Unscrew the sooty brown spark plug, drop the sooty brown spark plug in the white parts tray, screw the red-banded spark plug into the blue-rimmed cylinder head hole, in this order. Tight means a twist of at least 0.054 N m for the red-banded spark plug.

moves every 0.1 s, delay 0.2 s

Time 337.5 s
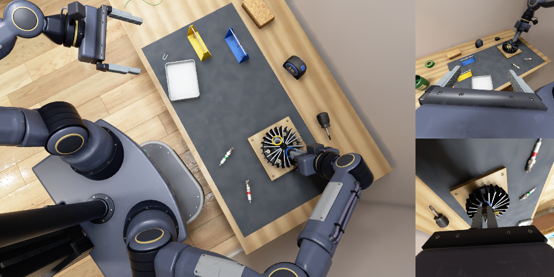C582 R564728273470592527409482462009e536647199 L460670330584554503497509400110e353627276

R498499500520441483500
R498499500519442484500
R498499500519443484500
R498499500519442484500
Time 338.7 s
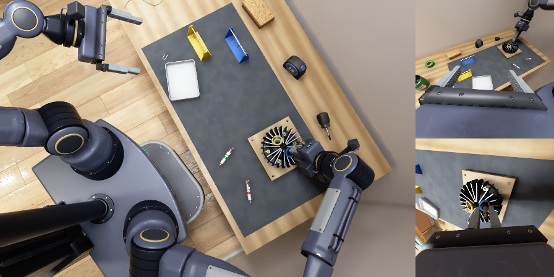C582 R564728273470591528559541430019e543661190 L459670330584554503498509400110e353627276

R499499500486540512500
R499499499483551515500
R499499499482554516500
R499499499482554516500
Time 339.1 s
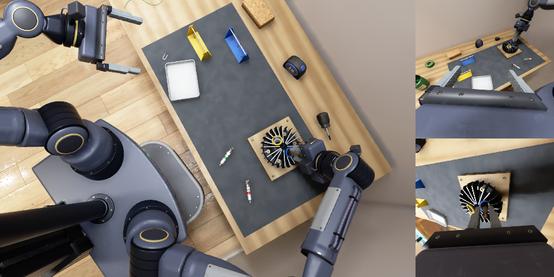C582 R564728273469591527534537413019e542659192 L459670330584554503498509400110e353627276

R499499500482553516500
R499499500482553516500
R499499499482554516500
R499499499482553515500
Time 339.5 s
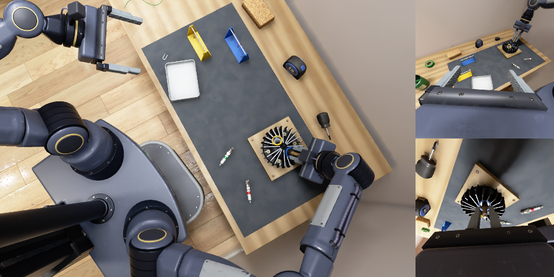C582 R564728273469591527457512411019e539652195 L460670330584554503498509400110e353627276

R499499500482553515500
R499499500482553516500e495491510
R499499499482552516500
R499499499482553516500
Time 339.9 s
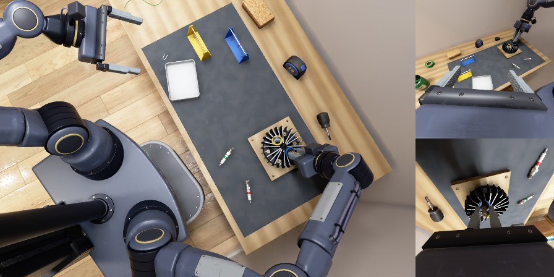C582 R564728273470591527408479467019e536646200 L459670330584554503498509400110e353627276

R499499500482553515500
R499499500482553515500
R499499500483552516500
R499499499482554516500
